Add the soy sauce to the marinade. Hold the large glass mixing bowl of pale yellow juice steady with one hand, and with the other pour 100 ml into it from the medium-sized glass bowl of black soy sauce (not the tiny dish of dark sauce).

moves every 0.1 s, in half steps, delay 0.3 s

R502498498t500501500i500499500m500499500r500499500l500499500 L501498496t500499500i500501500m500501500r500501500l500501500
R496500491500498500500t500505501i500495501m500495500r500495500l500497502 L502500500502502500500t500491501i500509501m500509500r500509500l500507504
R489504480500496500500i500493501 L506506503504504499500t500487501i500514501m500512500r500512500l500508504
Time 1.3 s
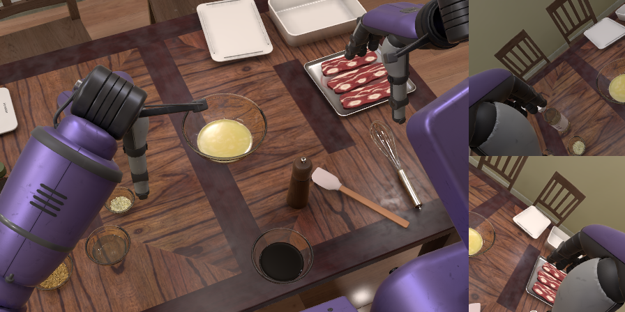C553 R577742484500600500465500594168t526482716i537682718m507683719r478684713l451681680e705681485 L448740435500600499535500406168t526519716i537317718m507317719r478316713l451319680e406723309

R476510463500492500500t500507501i500494501m500495500r500495500 L511516508509510497500t500485501i500514500m500512500r500512500
R463514447500486500500m500495500r500495500 L516524515515516497500t500487500i500512500m500512500r500512500l501507504
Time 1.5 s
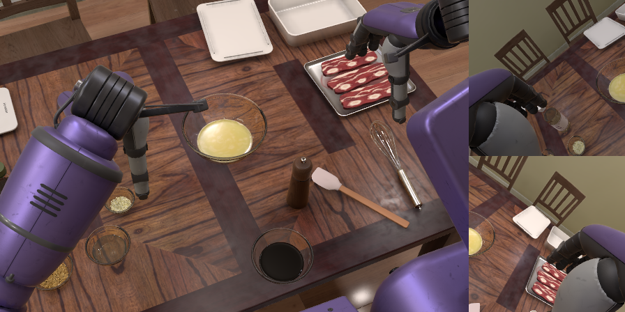C553 R577742484500600500465500594168t526483716i537681719m507683719r478683713l451680681e705681485 L448740435500600499535500406168t527517716i537319719m507318719r478317713l451321681e406723309

R454520431500482500500t500503501m500499500l500496502 L519532520519518497500t499487500i500512500m500512500r500512500l500509504
R446522419502478500500t500506501i500497500m500499500e446518505 L520538524523522496500t499487500i500513500m500512500r500512500l500511504
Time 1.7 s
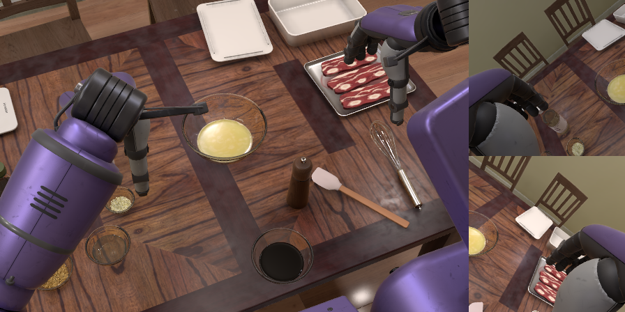C553 R575743481500600500463500593165t526486717i537676720m507679719r478679713l451678682e704682485 L449741436500600501533501405152t527507717i537330720m507327719r478327713l452328685e406723308

R442524414502478500500t500500499i500499500m500498500e437514501 L522542526525524494500t500487500i500512500m500512500r500512500
R443524412500478500500t500499499e439522501 L524542527526524492500t500488500i500512500m500512500r500512500l500511501e505518450
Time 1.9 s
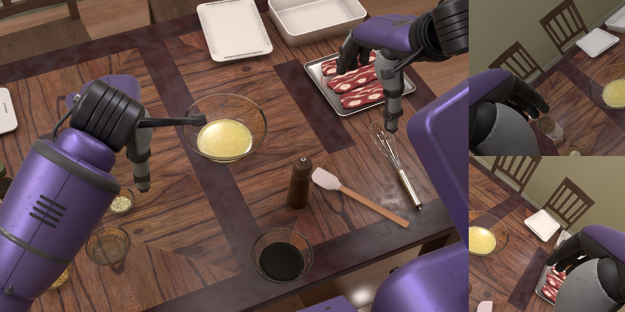C553 R571745475500600500458500591158t526490718i537674720m507676719r478676713l451678682e700682486 L451744439501600506526506404136t527498718i537338719m507335719r478334713l452332687e406724304

R443528412498478502500 L523544529528524493500t500490500i500512500m500512500r500512500l499509499
R442522416497478504500 L521538530530524493500t500490500i500512500m500512500r500512500
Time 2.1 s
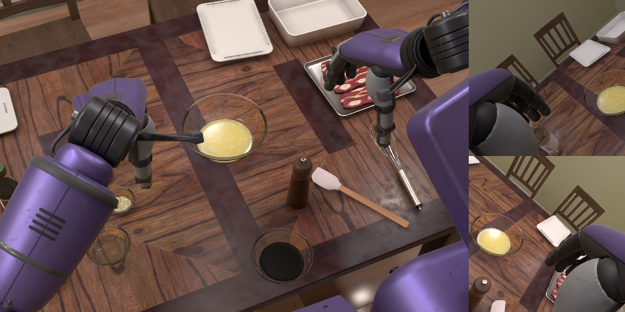C553 R564748466501600501450499587154t526493718i537672720m507676719r478675713l451674683e694683486 L453748443503599513516513402119t526490718i537347719m507342719r478342713l453343691e406725298

R445528413498476502500e445528498 L524546527526524492500t500490500i500512500m500512500r500512500l499510500
R440526414498476502500 L521546528526522492500t500491500i500512500m500512500r500512500l499513500
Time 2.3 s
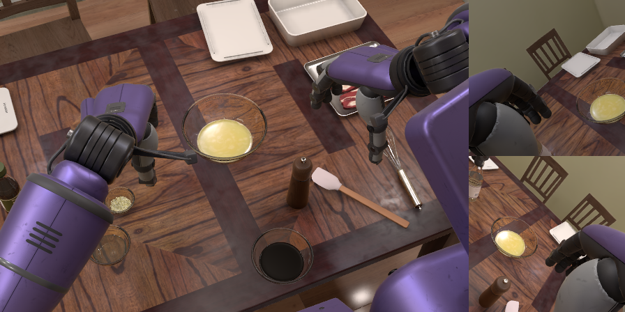C553 R558751457501600501443499582156t526491717i537673720m507674719r478675713l451674684e685684485 L456754447506598521507521402104t526483718i537354719m507350719r478350713l453350692e406726291

R440524416498478502500 L521548530526522492500t500491500i500512500m500512500r500512500l500513500
R442522414497478504500 L521544528528524493500t500491500i500512500m500512500r500512500l500511500
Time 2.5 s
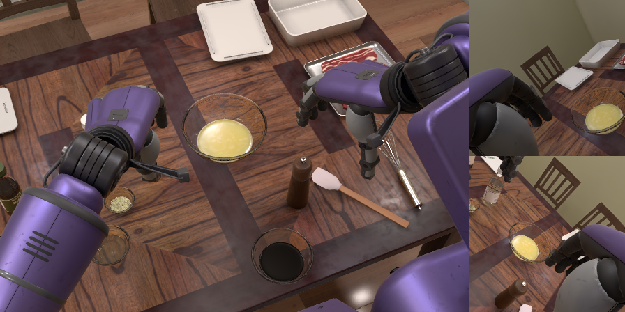C553 R552754448501600501436500577157t526490717i537673720m507674719r478675713l451674684e677685485 L459758451511595529497529404090t526477718i537362719m507358719r478358713l452355691e407725285

R447524419497478504500e455532492 L519542528525522494500t500491500i500512500m500512500r500512500l500513500
R452528428497480504500 L516540525521518494500t500490500i500505500m500512500r500512500l500511500
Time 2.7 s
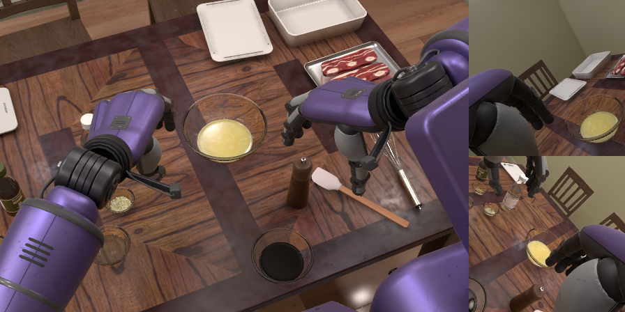C553 R545757439502600501430501571157t526490717i537673720m507674719r478675713l451674684e669686484 L462763455516592535489537408076t526471718i537370719m507366719r478366713l452365691e407727283

R456530437497482504500 L516540525519516493500t500490500i500505500m500505500r500505500l500505500
R463544445497484506500 L516538525519518495500t500490500m500505500r500505500l500502500e529610540
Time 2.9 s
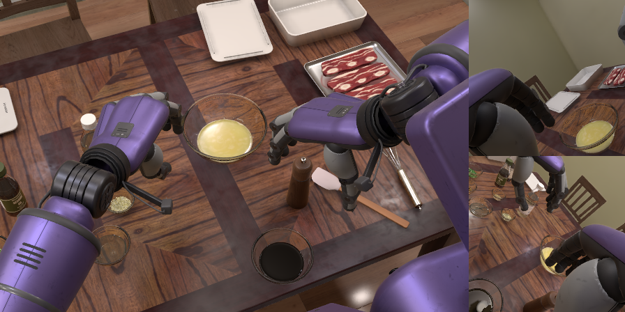C553 R539760430502600501424501565157t526490717i537673720m507674719r478675713l451674684e661688482 L465768459521588542480546413063t526465718i537378719m507374719r478374713l452372691e408729282

R468556454499484506500 L516536525519518495500t500499500i500504500m500501500r500502500e544638549
R478574466497484504500 L517540528519518495500t501497499i500504499m500504499
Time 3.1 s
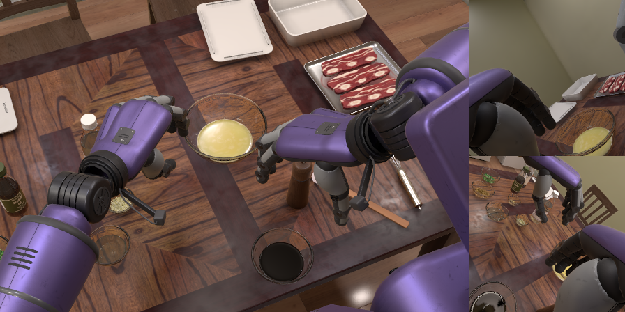C553 R534763422502600501419501559157t526490717i537673720m507674719r478675713l451674684e654689480 L467772462526585546474552419051t526459718i537382719m507382719r478381713l452380691e409733282

R489584482497486504500e517568509 L519544530519520495500t500499500i500501500m500501500
R497590493497490504500e528570513 L519542530517520495500t500494500i500501500m500501500
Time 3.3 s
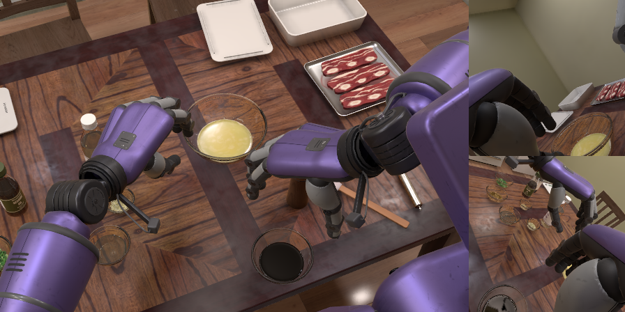C553 R529768417502600501415501553157t526490717i537673720m507674719r478675713l451674684e649692478 L469775465531581550469559425043t526453718i536385719m507383719r478383713l452380691e411742284

R502586498497492504500e530570512 L519538528517518495500t500501500i500499500
R504572499497494504500e529560509 L518530524513514496500t500499500i500499500
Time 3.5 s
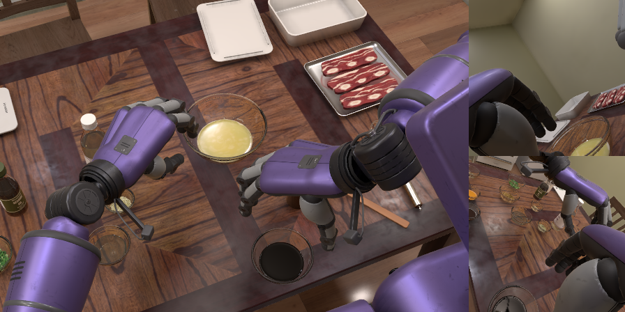C553 R527777413502600501412501548157t526490717i537673720m507674719r478675713l451674684e646697477 L471779469536576554464565433041t526453717i536387719m507385719r478384713l452380691e416756288

R502548500499496504500 L514520515509510497500t500501500
R502526502 L509508508504506499500
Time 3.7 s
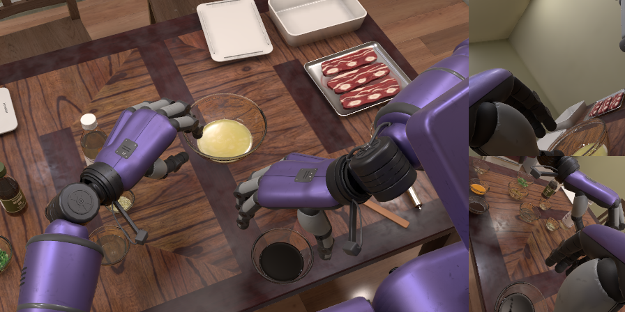C553 R527787413502600501410501544157t526490717i537673720m507674719r478675713l451674684e646703478 L473784472542571556460570441038t526450718i536387719m507385719r478384713l452380691e424770293

Li500499500
hold
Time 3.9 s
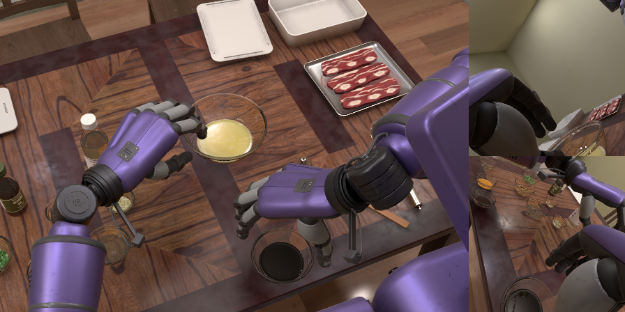C553 R527794413501600500409501542157t526490717i537673720m507674719r478675713l451674684e648708478 L475787475547567557458574447040t526451717i537386719m507385719r478384713l452380691e430779298

R502498498500500500500 L500498498
hold
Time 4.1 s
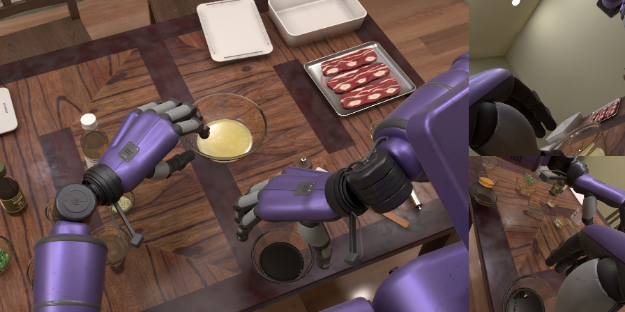C553 R527796413500600500409500541157t526490717i537673720m507674719r478675713l451674684e649711478 L476788476548566557458575449040t526451717i537386719m507385719r478384713l452380691e432783301

hold
R500498498
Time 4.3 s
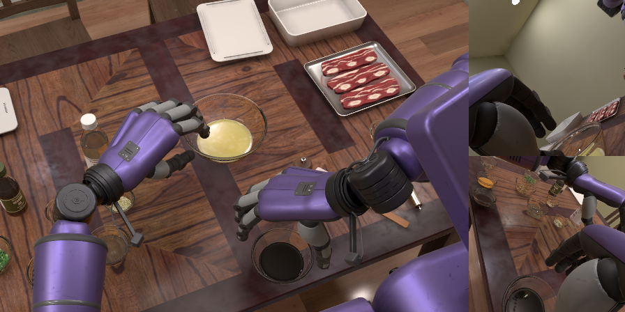C553 R527796413500600500409500542157t526490717i537673720m507674719r478675713l451674684e649711478 L476788476548567557458575449040t526451717i537385719m507385719r478384713l452380691e432782301

L499498494
R501498496
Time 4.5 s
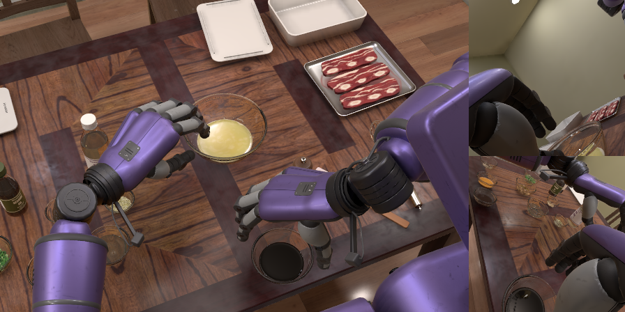C553 R527796413500600500409500542157t526490717i537673720m507674719r478675713l451674684e649711478 L476788476548567557458574448040t526451717i537385719m507385719r478384713l452380691e432782301

R501498496
hold
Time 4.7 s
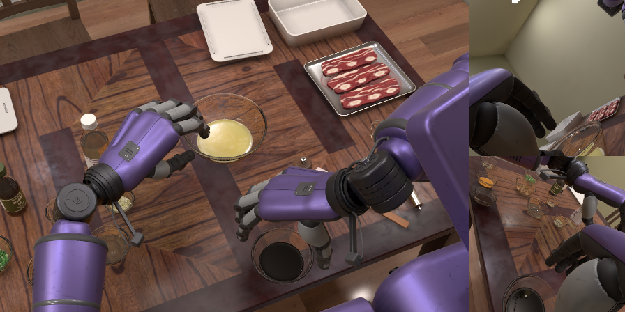C553 R527796413500600500409500542157t526490717i537673720m507674719r478675713l451674684e649711478 L476788476548567557458574448040t526451717i537385719m507385719r478384713l452380691e432782301

hold
R500510498
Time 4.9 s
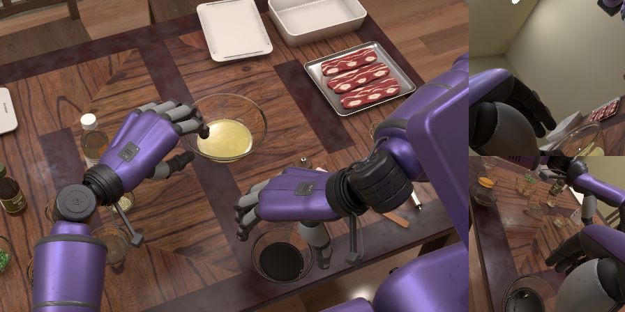C553 R527796413500600500409500542157t526490717i537673720m507674719r478675713l451674684e649711478 L476788475548567557458574448040t526451717i537385719m507385719r478384713l452380691e432782300

R501524496
R501542496
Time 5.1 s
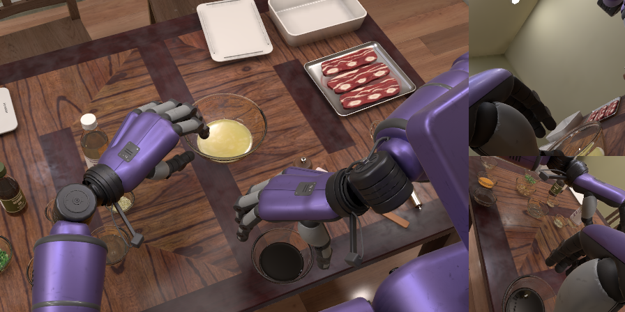C553 R527796413500600500409500542157t526490717i537673720m507674719r478675713l451674684e649711478 L476788475548567557458574448040t526451717i537385719m507385719r478384713l452380691e432782300

R500552498e512538500
R502550498e512534500
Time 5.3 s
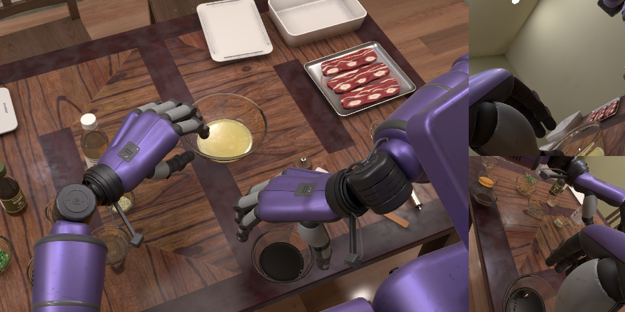C553 R527798413500600500409500542157t526490717i537673720m507674719r478675713l451674684e649712478 L476788475548567557458574448040t526451717i537385719m507385719r478384713l452380691e432782301

R501538496e514528502
R503530496
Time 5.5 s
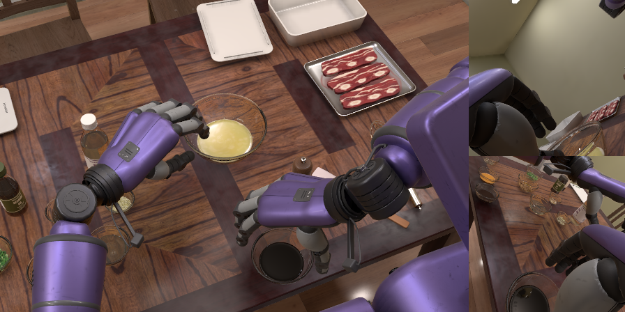C553 R527803413500600500409500542157t526490717i537673720m507674719r478675713l451674684e649715478 L476788475548567557458574448040t526451717i537385719m507385719r478384713l452380691e432782301

R500520498
R502510498
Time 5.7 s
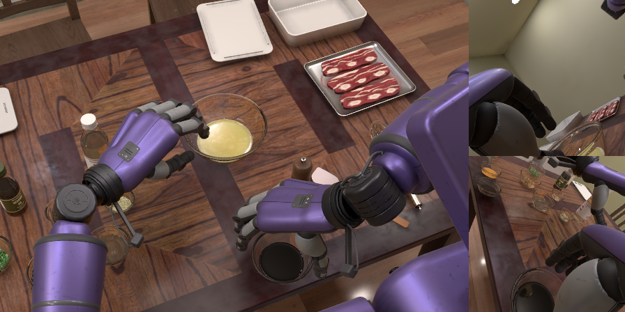C553 R527808413501600500409500541157t526490717i537673720m507674719r478675713l451674684e649718478 L476788475548567557458574448040t526451717i537385719m507385719r478384713l452380691e432782301

hold
hold
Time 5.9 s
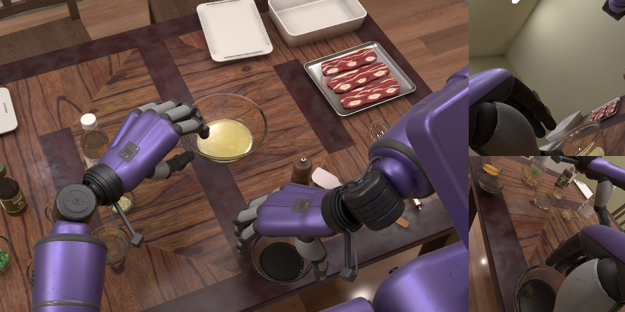C553 R527811413500600500409500541157t526490717i537673720m507674719r478675713l451674684e649720477 L476788475548567557458574448040t526451717i537385719m507385719r478384713l452380691e432782301

hold
Rt500506501i500497500m500496500r500496500l500502499 L502504500
